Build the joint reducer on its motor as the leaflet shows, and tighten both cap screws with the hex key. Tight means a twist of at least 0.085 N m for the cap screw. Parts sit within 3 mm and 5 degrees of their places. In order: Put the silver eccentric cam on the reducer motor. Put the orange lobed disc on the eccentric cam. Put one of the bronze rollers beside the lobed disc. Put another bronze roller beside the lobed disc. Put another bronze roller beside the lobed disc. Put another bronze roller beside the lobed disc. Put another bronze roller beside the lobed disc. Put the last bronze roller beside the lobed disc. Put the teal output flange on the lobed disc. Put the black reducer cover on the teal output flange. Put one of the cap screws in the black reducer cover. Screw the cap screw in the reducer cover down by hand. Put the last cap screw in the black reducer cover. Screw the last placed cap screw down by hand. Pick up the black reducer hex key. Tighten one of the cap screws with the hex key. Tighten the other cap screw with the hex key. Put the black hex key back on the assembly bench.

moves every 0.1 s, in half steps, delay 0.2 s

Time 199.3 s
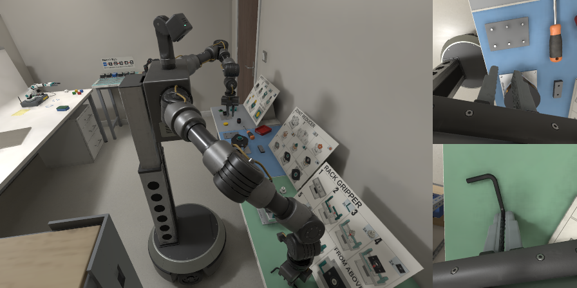C533 R556704342500600500581500558005e510594354 L518662579500600500597500476022e504569633

R499420502 L536486436490542474500
R498398509 L545482415484556467500
R498384527 L554478399474568461500e502522501
R497384548 L557476387468574460500
R496400575500506502500 L557472385462576464500
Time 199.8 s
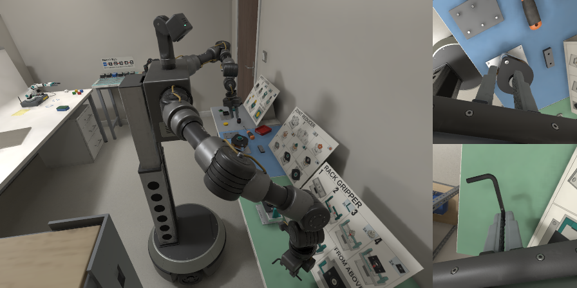C533 R556687343501600500581499558005e505587350 L526659565518598488582478447025e508570630

R493422598500510502500 L553472386458576469500
R492450619500512502500 L548472394457570473500
R490472628500512502500 L541474406458562481500
R491490632500512502500e543486523 L530478429466548488500e506532492
R491496632500512502500 L519486452476532494500
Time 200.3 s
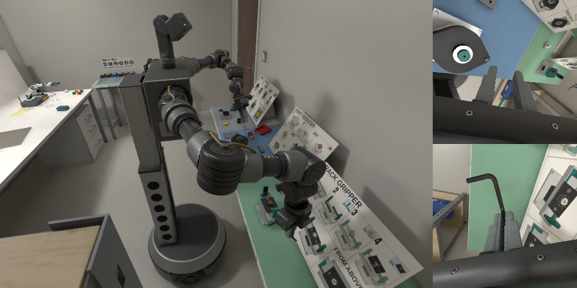C533 R555667366501600499585500553005e499580348 L538652536520580444528440425025e506583633

R490498636502510501500 L508492475487516497500
R488498637502510501500
R487500635502510501500e577488553
R489500634502512501500e584474568
R490500636502512501500e590472583
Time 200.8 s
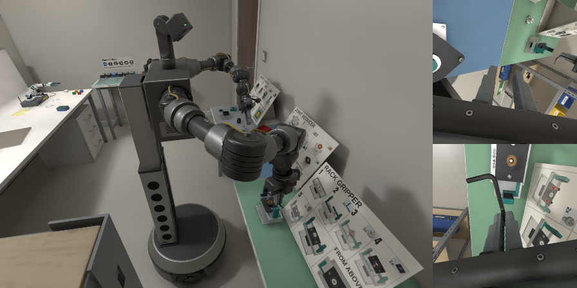C533 R552666399500600499589500545005e513577355 L542650528510571430510429430025e508588631

R490500636505512503500
R488500637514510507500
R486502637527510510500
R484500640534510512500
R486500639536512512500
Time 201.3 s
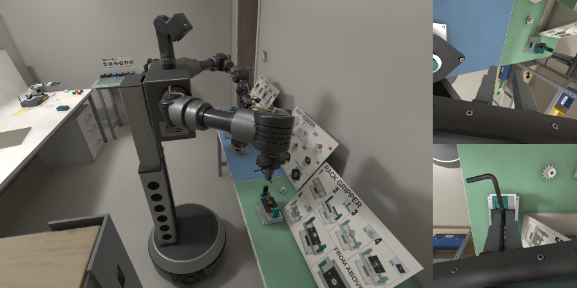C533 R550666434498600505593500536005e534573375 L542650528510571430510429430025e507588631

R487498641536510512500
R489498641535510510500
R489498643537512509500
R489498643537512509500e523544544
R491498640537512508500
